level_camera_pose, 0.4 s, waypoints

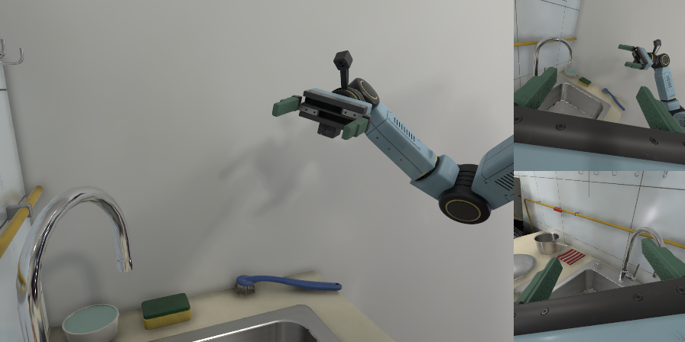R 83 63 636, -52 7 -85, -83 -28 49, 110. L 261 11 262, -69 7 72, 72 -10 69, 110. Camera 480, -1 22 98, 100 5 0
R521516409448507415417472549110 L565503316431507572572490569110

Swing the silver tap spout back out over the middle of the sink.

R517517409446511416418472549103
